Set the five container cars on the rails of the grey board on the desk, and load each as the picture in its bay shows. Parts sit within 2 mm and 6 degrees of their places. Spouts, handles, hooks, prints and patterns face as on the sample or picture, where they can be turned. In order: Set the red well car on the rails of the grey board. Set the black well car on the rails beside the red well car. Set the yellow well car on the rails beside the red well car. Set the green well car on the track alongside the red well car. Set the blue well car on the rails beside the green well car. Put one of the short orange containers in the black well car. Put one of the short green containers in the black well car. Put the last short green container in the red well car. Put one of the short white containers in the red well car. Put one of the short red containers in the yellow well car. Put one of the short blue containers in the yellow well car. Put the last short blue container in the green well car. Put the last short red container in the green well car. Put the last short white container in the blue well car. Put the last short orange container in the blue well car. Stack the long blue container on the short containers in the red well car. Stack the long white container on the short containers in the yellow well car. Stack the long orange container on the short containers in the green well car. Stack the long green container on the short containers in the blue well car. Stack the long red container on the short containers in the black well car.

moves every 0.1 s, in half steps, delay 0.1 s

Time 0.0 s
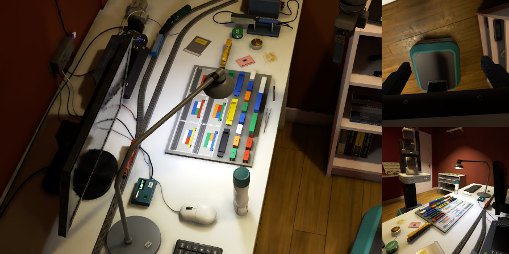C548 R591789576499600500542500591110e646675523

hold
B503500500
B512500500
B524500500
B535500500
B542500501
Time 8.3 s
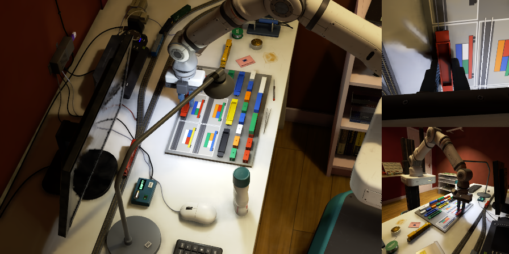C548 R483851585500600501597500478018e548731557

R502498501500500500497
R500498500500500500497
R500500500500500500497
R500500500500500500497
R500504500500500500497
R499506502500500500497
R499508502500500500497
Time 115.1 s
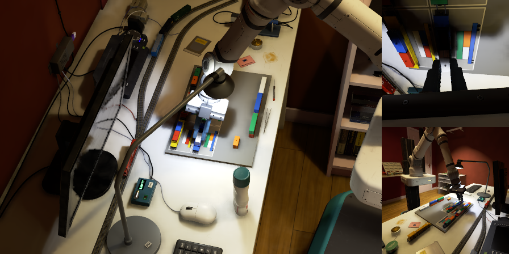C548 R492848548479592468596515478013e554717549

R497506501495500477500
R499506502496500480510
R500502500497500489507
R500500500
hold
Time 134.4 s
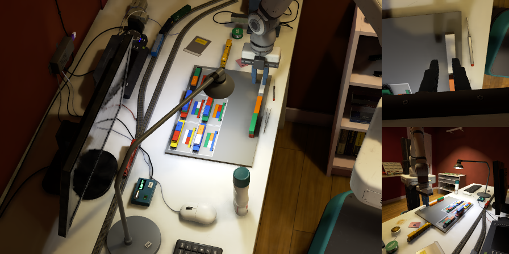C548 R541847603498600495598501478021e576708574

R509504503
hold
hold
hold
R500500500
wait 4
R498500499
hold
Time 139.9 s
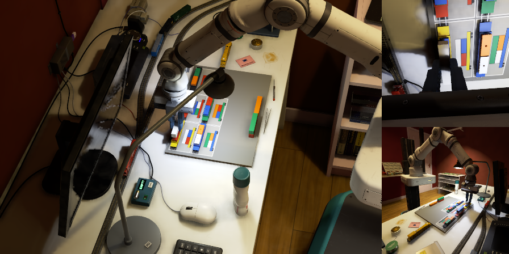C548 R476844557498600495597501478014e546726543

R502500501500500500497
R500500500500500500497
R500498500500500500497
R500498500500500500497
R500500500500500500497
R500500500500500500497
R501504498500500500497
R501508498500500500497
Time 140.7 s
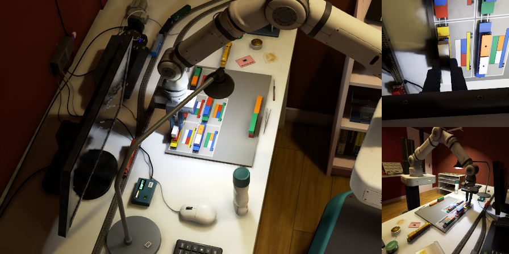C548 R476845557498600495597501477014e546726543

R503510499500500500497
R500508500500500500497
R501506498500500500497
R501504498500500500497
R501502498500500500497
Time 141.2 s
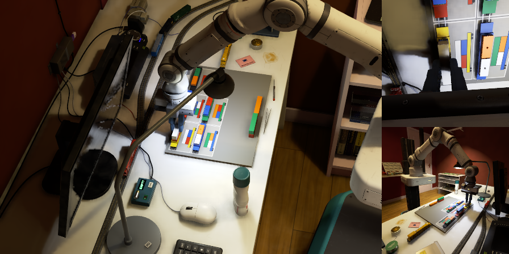C548 R476847556498600495597501477014e546727543

hold
hold
R500502500500500500497
R500502500500500500497
R500502500500500500497
hold
hold
R500502500500500500507
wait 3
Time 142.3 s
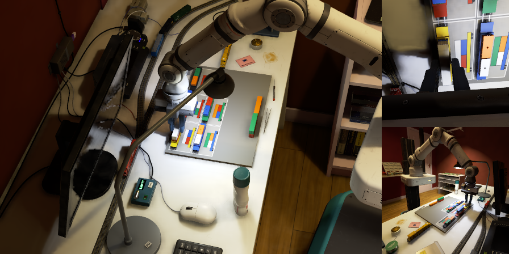C548 R476847556498600494597500478021e546727543

R500494500
R500490500
R502484501
R502480501
R506478502
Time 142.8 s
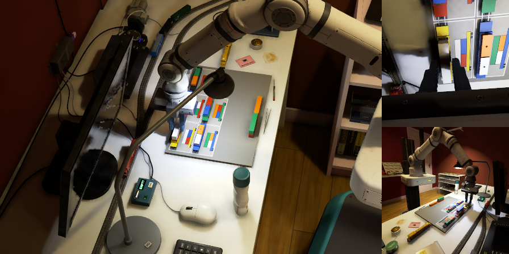C548 R476845556498600494597501478021e546726543

R515482505
R532486513502500501500
R554494522
R574498531503500499500
R588500538
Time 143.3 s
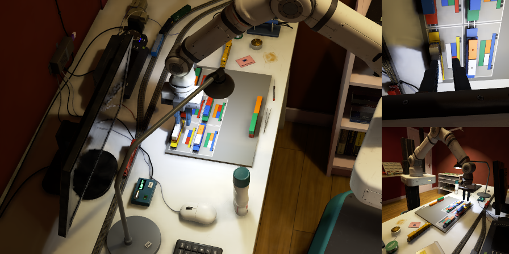C548 R483842559498600495597501478021e550720544

R594500540503500499500
R598500541
R598502541503500499500
R596504541503500499500
R596510541503500499500
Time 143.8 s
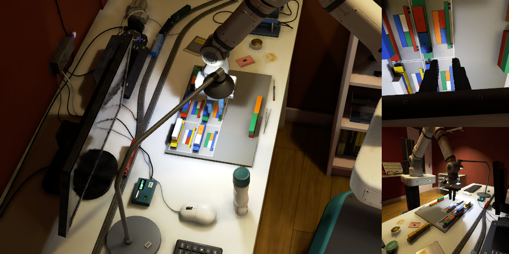C548 R507842569498600497597501478021e560709550

R596516541503500499500
R592518539503500499500
R582520534
R565518526503500499500
R542514518
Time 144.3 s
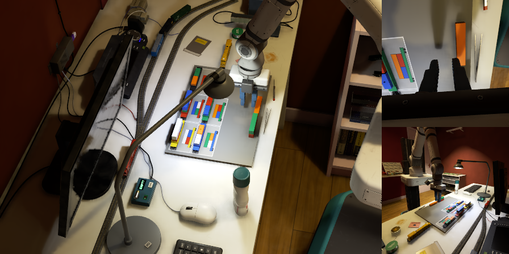C548 R533846580499600499597501478021e570704560

R522506510
R509502503
hold
hold
hold
hold
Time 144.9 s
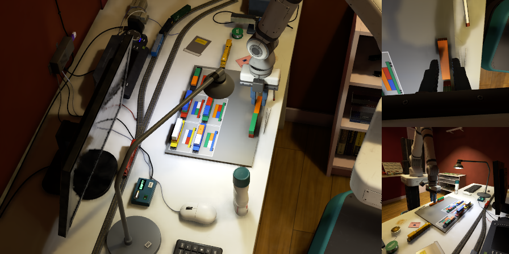C548 R537848582499600500597501478021e570704561

R499510502
R499518502
R499520502
R500516500
hold
hold
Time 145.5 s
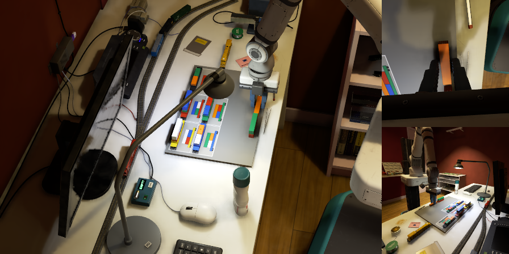C548 R537851582499600500597501478021e568707562

R500500500500500500497
hold
R500500500500500500497
hold
R501500498500500500497
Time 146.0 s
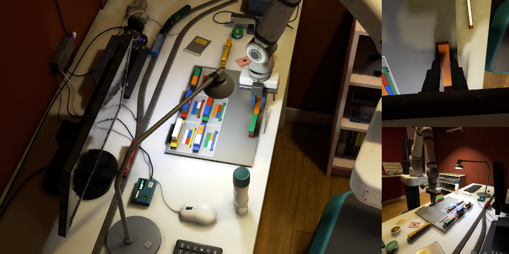C548 R537852582499600500597501478015e568707563

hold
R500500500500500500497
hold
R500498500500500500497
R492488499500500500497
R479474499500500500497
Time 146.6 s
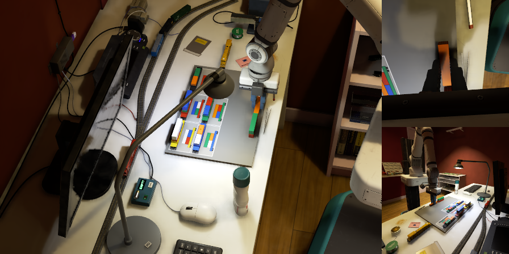C548 R537852582499600500597501478014e568707562

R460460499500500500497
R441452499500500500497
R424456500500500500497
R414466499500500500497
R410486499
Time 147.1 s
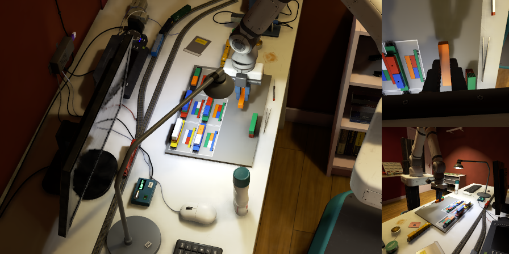C548 R520841582499600500597501478014e567705557

R410504497
R418516498
R430518500
R451516501
R470512501
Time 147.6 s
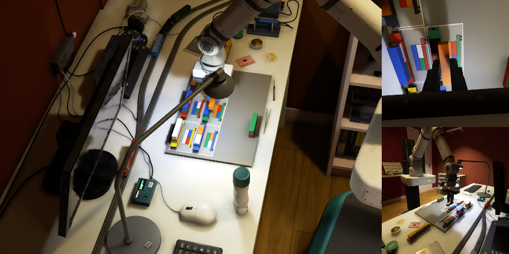C548 R502843582499600500597500478014e559714556

R485506499
hold
R500500500500500500497
R500500500500500500497
R500500500500500500497
R500498500500500500497
R502498501500500500497
R500498500500500500497
R500500500500500500497
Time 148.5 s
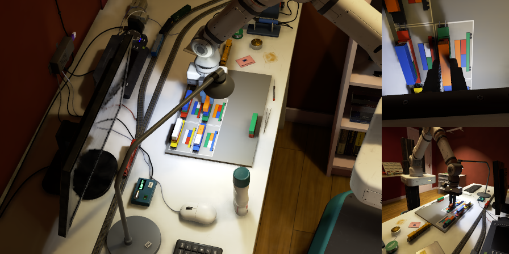C548 R499845582499600500597501477014e556717556

R500500500500500500497
R500500500500500500497
R500498500500500500497
R501498498500500500497
R501500498500500500497
R500504500500500500497
R502508501500500500497
R502510501500500500497
R502508501500500500497
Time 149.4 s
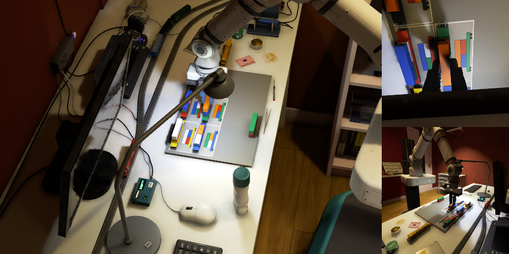C548 R499846582499600500597500477014e556718556

R500506500500500500497
R500504500500500500497
R501502498500500500497
hold
hold
hold
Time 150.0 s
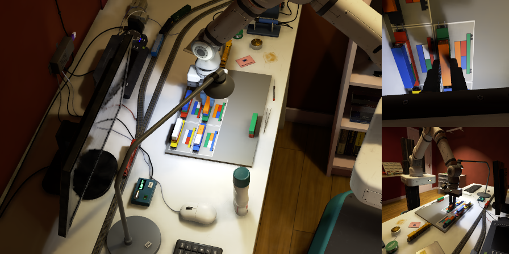C548 R499847581499600500597500477014e556718556

hold
R500502500500500500510
R500502500500500500507
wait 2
R500494500
R500486500
R503476499
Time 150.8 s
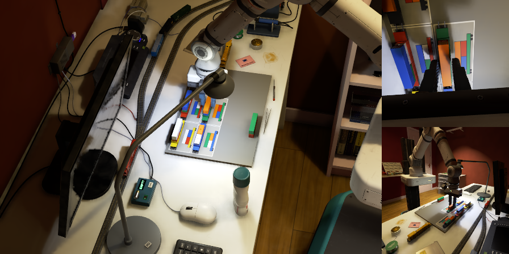C548 R499846582499600500597500477021e556718556

R505468497
R513466492497500501500
R529472482495500503500
R550484470491500501500
R570496456489500503500
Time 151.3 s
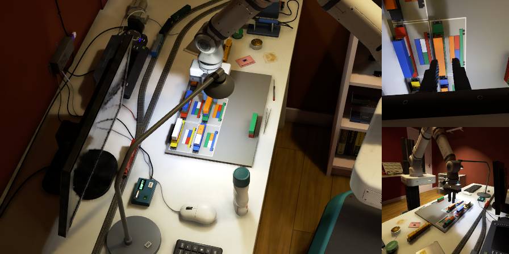C548 R502840580499600498597501477021e560712555

R581506447484500503500
R588510445484500503500
R585514448484498503500
R577516452486498504500
R559514463489500503500
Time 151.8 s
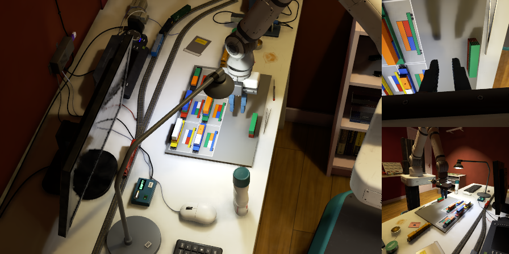C548 R522841567496599486598501478021e568703554

R540510475491500501500
R522506486
R508502494498500499500
R501500498
hold
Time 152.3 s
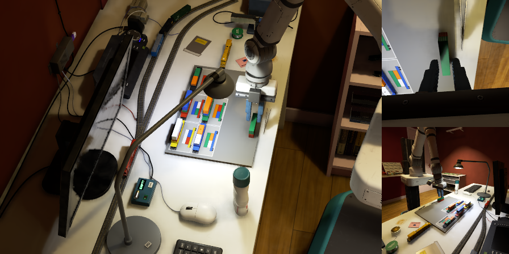C548 R532844561494598480598501478021e570701555

hold
hold
R500508500
R499518502
R499522502
R499520502
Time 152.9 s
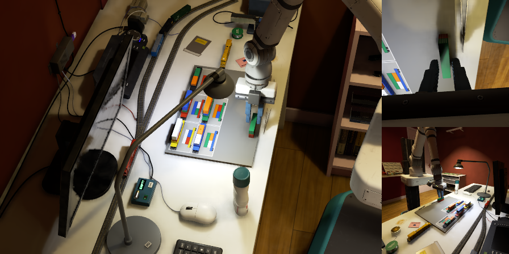C548 R532847561495598480598501478021e568704556

R502512501
hold
hold
R501498498500500500497
R500500500500500500497
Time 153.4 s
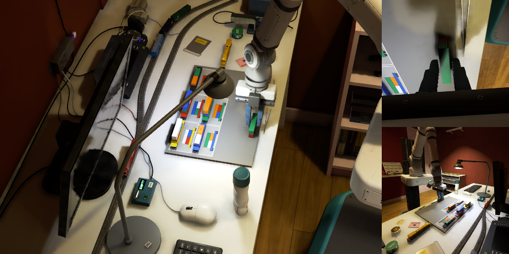C548 R532848561494598480598501478021e567705556

R500500500
R500500500500500500497
hold
R500500500500500500497
hold
R500500500500500500497
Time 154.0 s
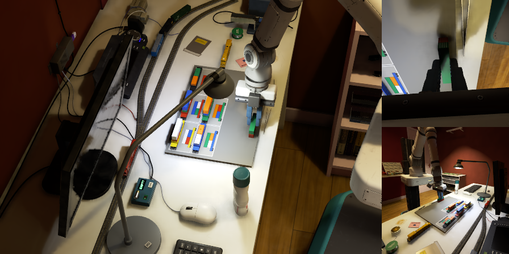C548 R532848561494598480598501478014e567705556

R498498499500500500497
R491494497500500500497
R479488495500500500497
R459482490500500500497
R439476488500500500497
R421474484500500500497
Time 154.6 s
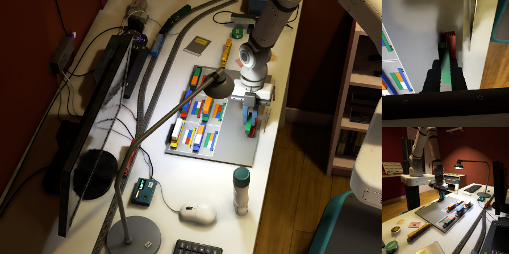C548 R526845560495598480598501478014e566705553

R409474482500500500497
R405484481500500500497
R407496481500500500497
R415508482500500500497
R427514484499500502497
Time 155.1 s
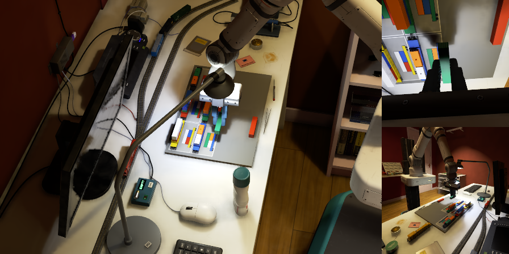C548 R502841555495598480598500478014e558711548

R449516489499500502497
R468512494499500502497
R486506497500500500497
R496502499500500500497
R500500500500500500497
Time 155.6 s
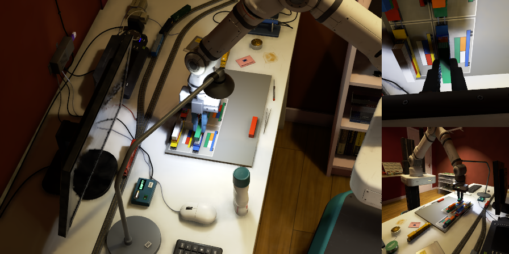C548 R492845553495598480598501478014e553716547

R500498500499500502497
R500498500500500500497
R500498500500500500497
R500500500
R500500500500500500497
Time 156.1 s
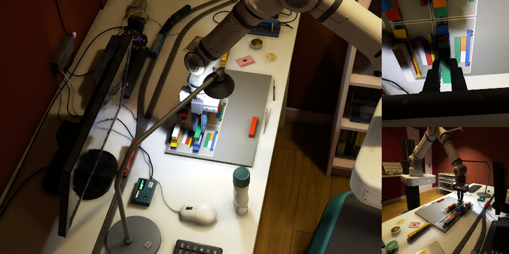C548 R492845553495598480598501478014e553716547

R502500501500500500497
R501504498500500500497
R501508498500500500497
R500510500500500500497
R500508500500500500497
R500506500500500500497
